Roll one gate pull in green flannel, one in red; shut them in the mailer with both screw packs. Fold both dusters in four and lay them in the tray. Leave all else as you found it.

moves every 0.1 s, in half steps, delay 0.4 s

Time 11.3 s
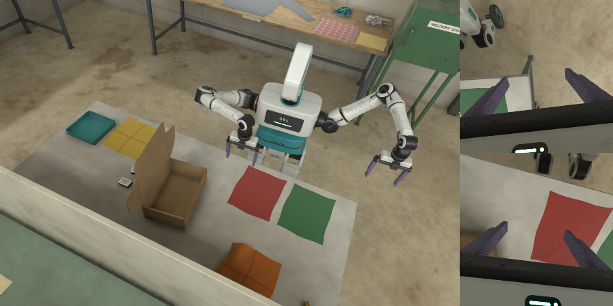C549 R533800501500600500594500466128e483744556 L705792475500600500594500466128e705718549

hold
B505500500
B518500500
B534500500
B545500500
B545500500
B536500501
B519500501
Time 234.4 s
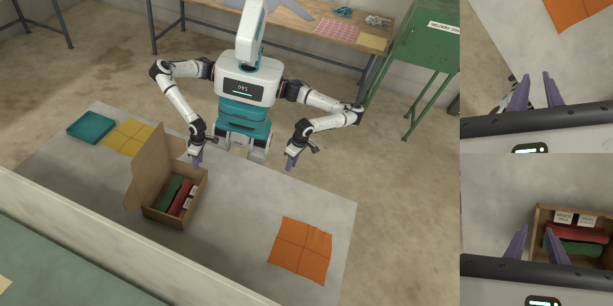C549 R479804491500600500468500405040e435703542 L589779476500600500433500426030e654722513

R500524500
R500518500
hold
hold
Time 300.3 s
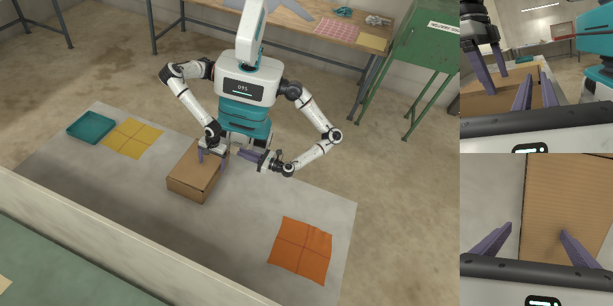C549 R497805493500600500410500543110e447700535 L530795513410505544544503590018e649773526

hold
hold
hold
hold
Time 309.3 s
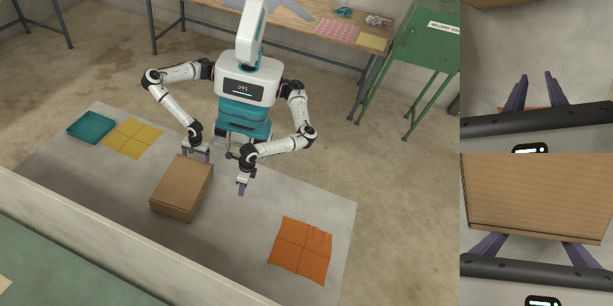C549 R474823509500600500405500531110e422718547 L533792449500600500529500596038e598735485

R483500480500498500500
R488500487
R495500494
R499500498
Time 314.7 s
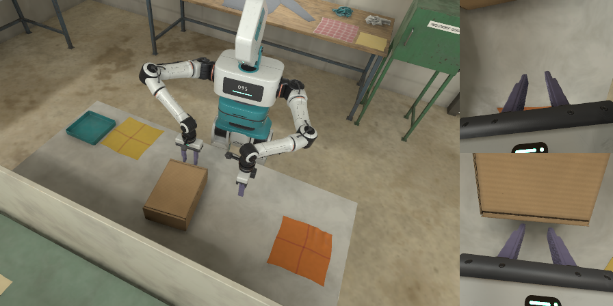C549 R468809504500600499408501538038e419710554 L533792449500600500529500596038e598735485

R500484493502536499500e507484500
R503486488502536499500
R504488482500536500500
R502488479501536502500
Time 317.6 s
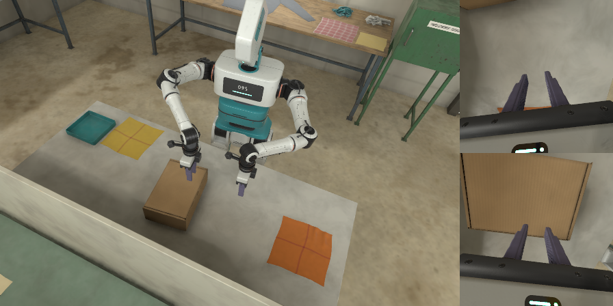C549 R474792466500600500529500596038e444707533 L533792449500600500529500596038e598735485

B496500536
R503500500 L503500500 B496500543
B495500549
R502500499 B495500554
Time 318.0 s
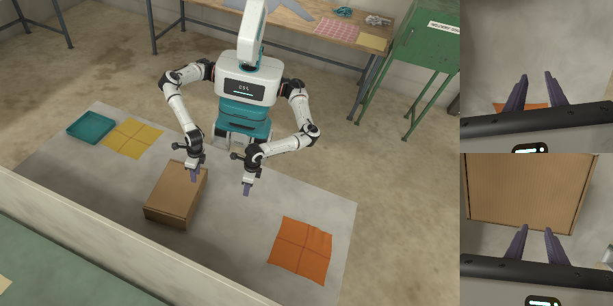C549 R482792463500600500523500597038e448707529 L542792449500600500523500597038e604735490

L501500502 B494499559
B494499564
B493500569
R503500500 B493500573
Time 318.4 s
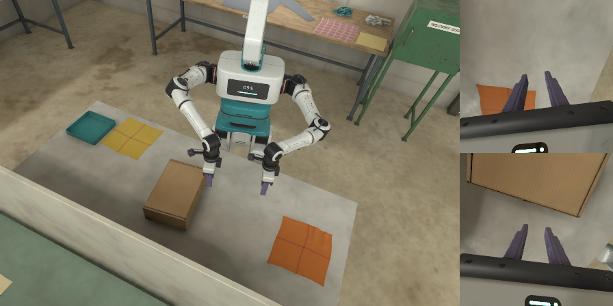C549 R502792458500600500508500600038e459707518 L564792453500600500509500600038e620735502

L503500500 B492499577
B492499579
B492500581
B492500582
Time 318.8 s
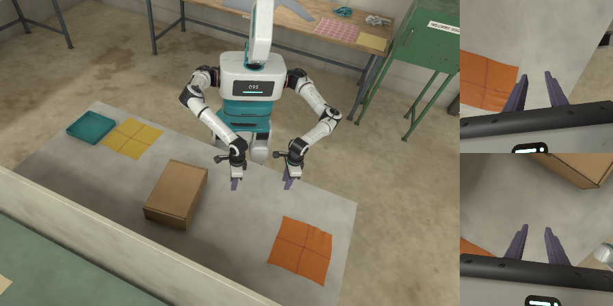C549 R531792456500600500488500599038e477707505 L593792464500600500488500599038e637735523

B492499583
B492499583
B492499583
B492499582
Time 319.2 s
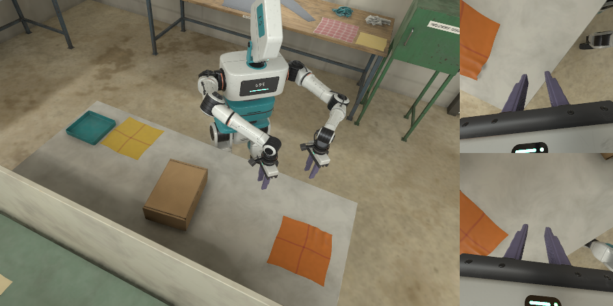C549 R561792460500600500467500594038e495707498 L620792481500600500467500594038e649735545

B492500580
B492500577
B493500574
B493499570
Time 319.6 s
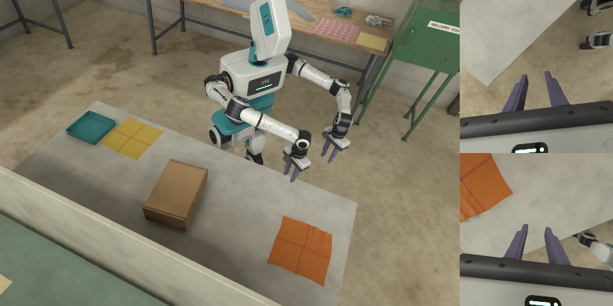C549 R594792473500600500444500583038e521707493 L646792508500600500444500583038e658735577

R499500498 B493499566
L499500498 B494500561
B495500556
B495500550
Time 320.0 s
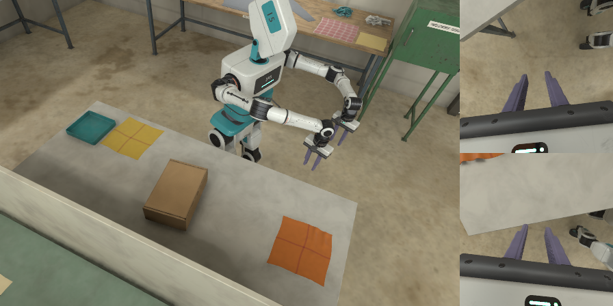C549 R621792492500600500426500568038e546707494 L663792538500600500427500568038e659735609

B496500544
B496500537
R499500498 L499500498 B497500530
B498500524
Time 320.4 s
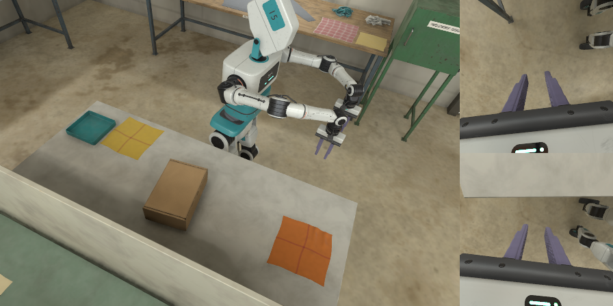C549 R639792511500600500415500553038e564707499 L672792563500600500416500553038e654735633

B499500517
R500500497 L500500497 B499500509
B501500502
R499500498 B506500500
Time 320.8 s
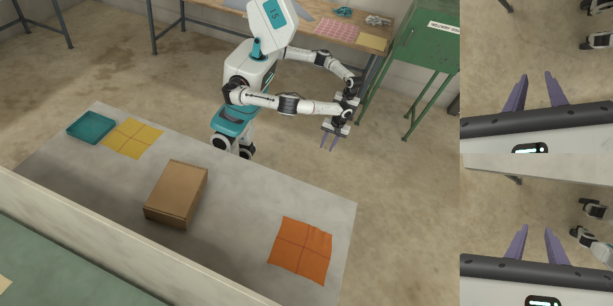C549 R647791524500600500410500543038e577707505 L674792580500600500410500543038e648735650

B515500500
B524500500
B532500500
B539500500
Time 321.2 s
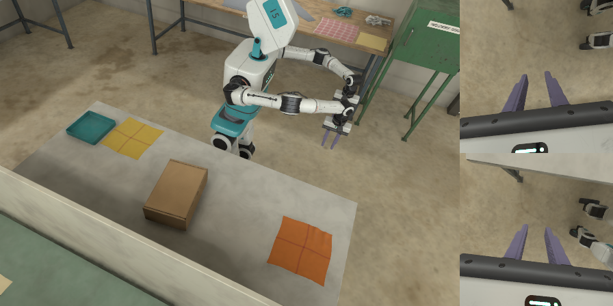C549 R649791525500600500409500542038e578707506 L675792582500600500409500542038e647735651

B546500499
B552500499
B557500500
B562500500
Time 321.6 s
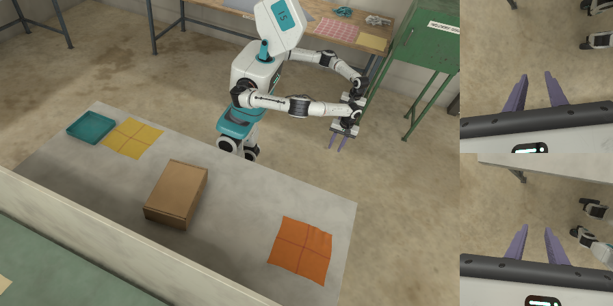C549 R659791521500600500409500542038e587707501 L685792577500600500409500542038e656735647

B565500500
B568499499
B570499499
B570500499
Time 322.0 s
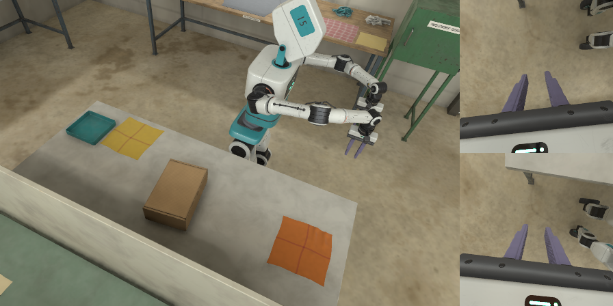C549 R683791509500600500409500542038e613707489 L710792565500600500409500542038e683735635

B569501500
B568500500
B566500500
B562500499
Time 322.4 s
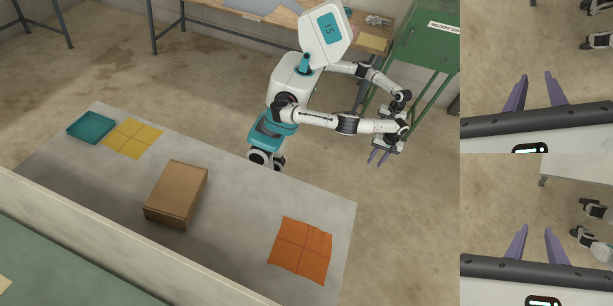C549 R707792497500600500409500542038e633707479 L734792553500600500409500542038e703735624

B558500499
B553500500
B547500500
B540500500
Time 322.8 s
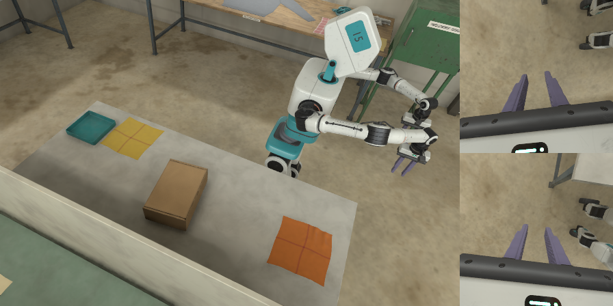C549 R737792483500600500409500542038e666707464 L764792539500600500409500542038e736735609

B532500500
B525500500
B517500499
B508500500
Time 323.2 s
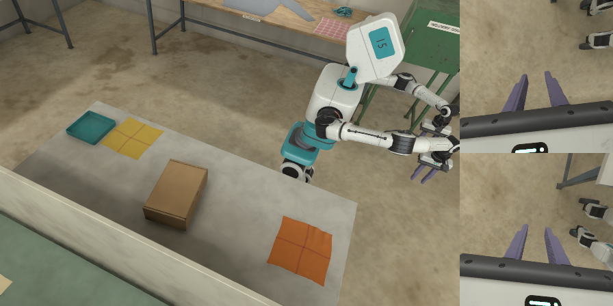C549 R756792474500600500409500542038e685707455 L783792530500600500409500543038e755735600

B502500498
B500500493
B501500486
B502500479
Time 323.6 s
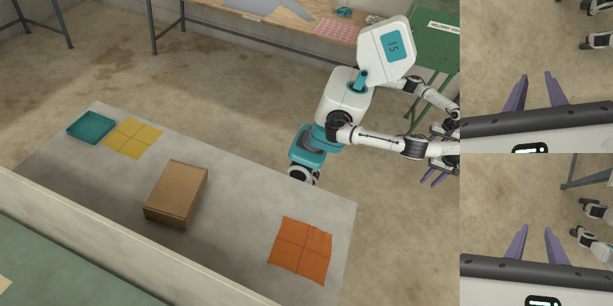C549 R763792470500600500409499542038e692707451 L790792527500600500410500543038e763735596

R500500497 B503500472
R499500498 L499500498 B504500466
R499500498 B504500460
B505500453
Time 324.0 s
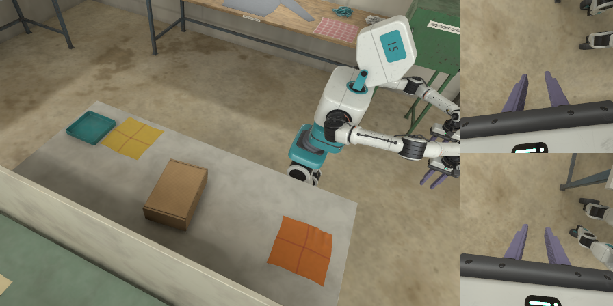C549 R760792466500600500411500546038e689707449 L789792521500600500411500546038e764735592

B505500447
L499500498 B505499442
B505499438
R497500500 L499500498500502500500 B506500433
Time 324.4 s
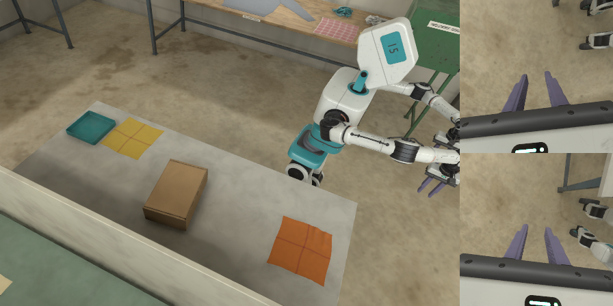C549 R752792454500600500416500555038e681707446 L786792507500600500416500555038e768735581

R497500500500502500500 B507500429
B507500426
B507499423
L499498498 B507499420
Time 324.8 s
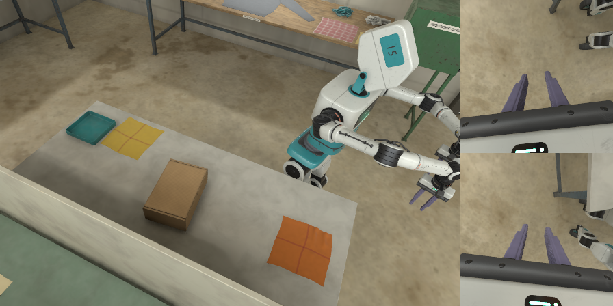C549 R733792436500600500427500569038e663707440 L776792481500600500428500569038e772735559

B507499418
B507500417
R500500500 B508500416
B508499416
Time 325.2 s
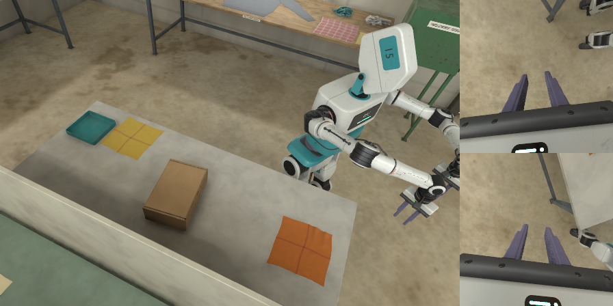C549 R706792418500600500446500584038e639707438 L759792452500600500446500584038e772735529

B508499417
B507499418
B507500419
B507500421
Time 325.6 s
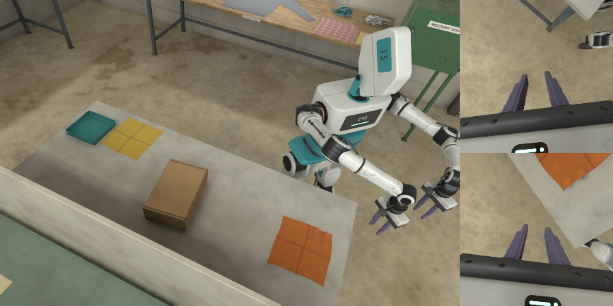C549 R668792405500600500472500596038e606707445 L728792423500600500472500596038e761734489

B507500424
B507499428
B506499432
L501500502 B506500436
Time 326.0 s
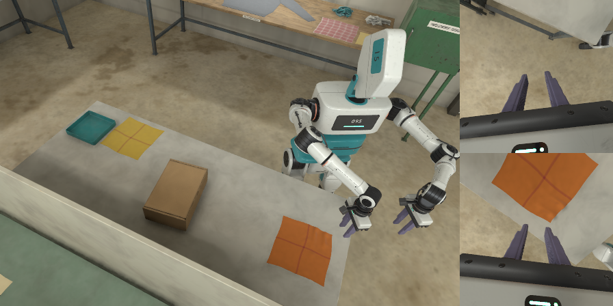C549 R637792403500600500493500600038e588707453 L699792407500600500494500600038e749734468

B505500440
B505500445
B504500451
R502500499 B504500457
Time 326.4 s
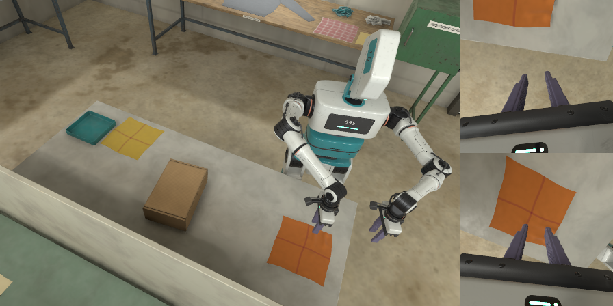C549 R607792407500600500515500599038e570707467 L668792398501600500515500599038e729734446

L502500499 B503500463
L502500499 B503500470
B502500477
L503500500 B502500483
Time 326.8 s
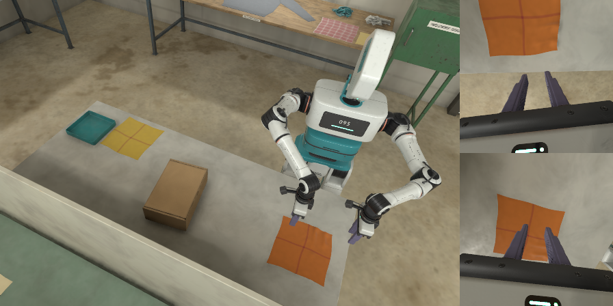C549 R586792415500600500531500595038e558707481 L645792396501600500531500595038e712734433

R503500500500498500500 B501500490
L502500499
R502500499 L502500499500498500500
hold
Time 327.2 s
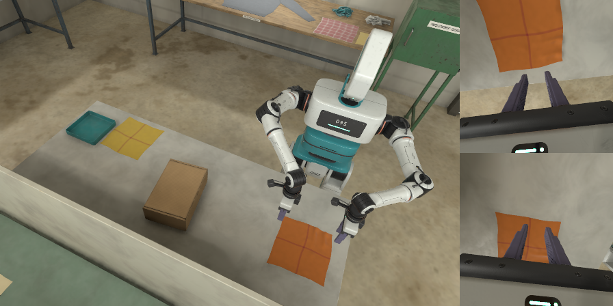C549 R574792420500600500539500592038e552707490 L632792396500600500540500592038e700734426

hold
hold
R502512496 L500512497
R504524495 L502524496
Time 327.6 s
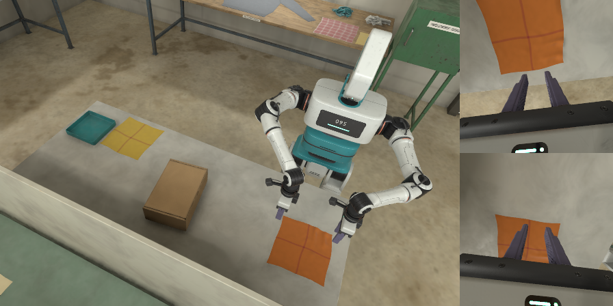C549 R574792421500600500539500592038e552707491 L631792396500600500539500592038e699735426

R506540491 L502540493
R508550487 L500550490
R509560486 L500560490
R510564483 L502564489
R510566483 L502564489
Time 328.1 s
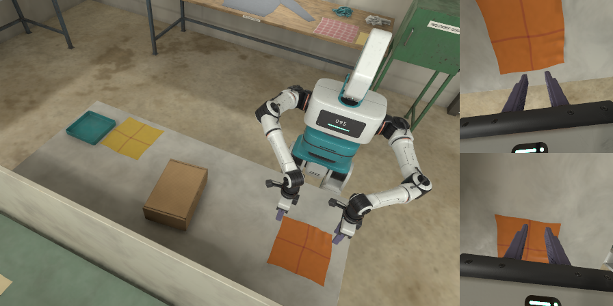C549 R575794420500600500539500592038e552709490 L632794396500600500539500592038e700736426

R510566483 L500564487500498500500
R508566484498498501500 L502566489
R510564483 L502564489
R511560484 L502560489
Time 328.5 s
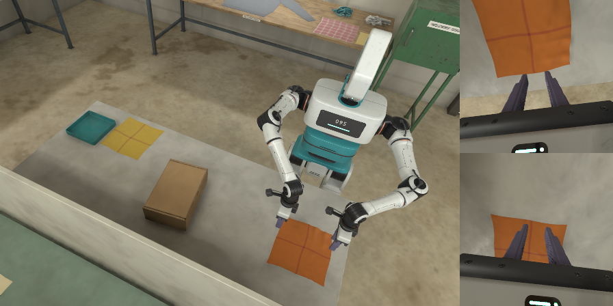C549 R577808416500600500539499592038e557719484 L632808393501600500539500592038e699743426

R509554486 L502554489
R506542488 L500542493
R504530492 L499530496
L500514497
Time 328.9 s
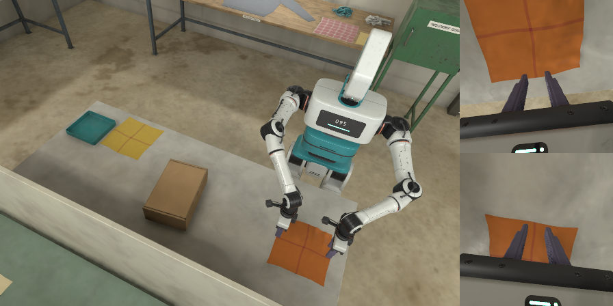C549 R579823413500600500538500592038e562729480 L632823391501600501539499592038e696749428

R500504500
R500500500
L500500500
hold
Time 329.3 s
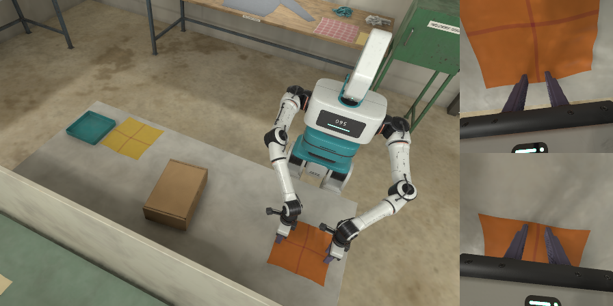C549 R580831411500600500538500592038e565735479 L632830389501600500539499592038e695752429

hold
R500506500 L500506500
R500512500 L500512500
R500512500 L500512500
R499508498 L500508500
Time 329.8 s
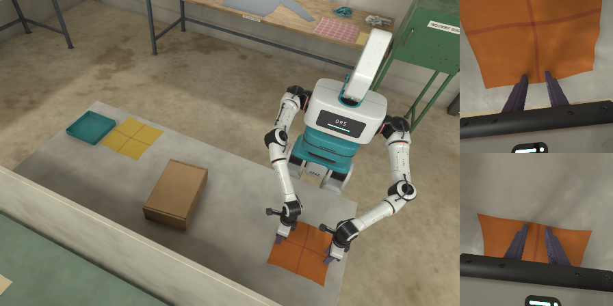C549 R580831411500600500538500592038e565735479 L632831389501600500539500592038e695752429

R500508500 L500506500
hold
hold
R500508500500500500493 L500506500500500500493
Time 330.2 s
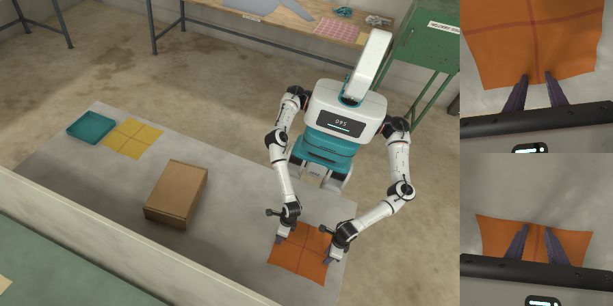C549 R580833411500600500538500592038e566736479 L632833389501600500539500592038e694753429

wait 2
L500506500501500502493
R500508500500500500493
L500506500500500500493
R500508500500500500493
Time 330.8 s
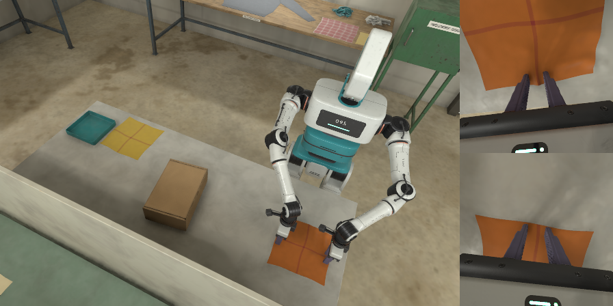C549 R580833411500600500538500592031e566736479 L632833389501600500539500592032e694753429

L500506500500500500493
R500508500500500500493
L502506499502500499496
R500508500502500499496
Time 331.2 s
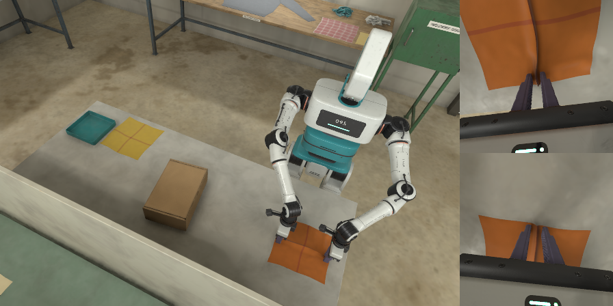C549 R580833411500600500538500592018e566736479 L632833389500600500538500592018e695753429

L500506497500500500497
R498508501500500500497
hold
L500506500
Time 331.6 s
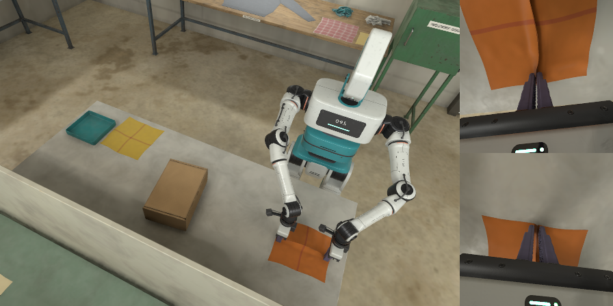C549 R580833411500600500539501592005e566736479 L632833389500600500539500592005e695753429

hold
hold
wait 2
Re494518502
Re489526506
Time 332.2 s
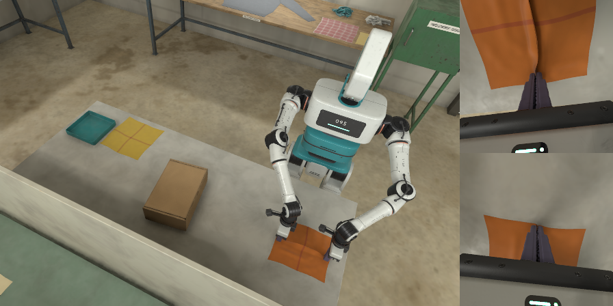C549 R580833411500600500539500592002e566736479 L632833389500600500538500592003e695753429

Re489528506
Re489528508
Re492530506
R500504503 L500502500
R500496503e494508502 L501496502
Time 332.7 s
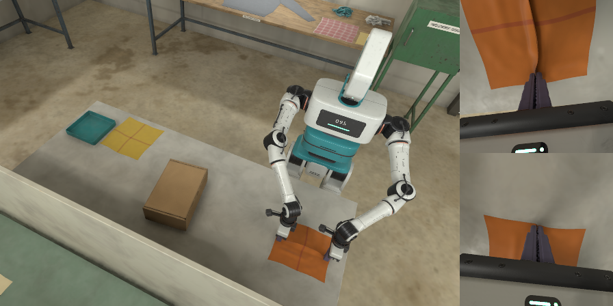C549 R580833411500600500538500592002e565739479 L632833389500600500538500592003e695753429

R500486503 L502486503
R502474506 L502472503
R503464508 L503464508
R504460512 L504460512
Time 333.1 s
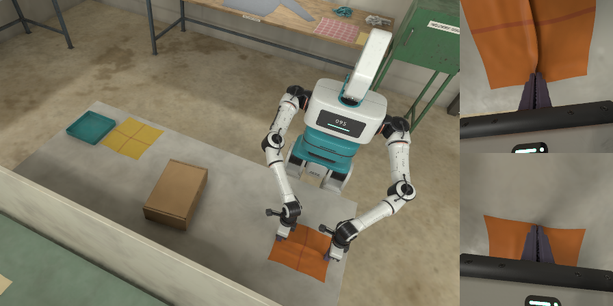C549 R580833411500600500538500592002e563743481 L632833389500600500539500592002e695753429

R505458514 L505460514
R506460515 L506460515
R506460515 L508460517
R508460517 L506460515
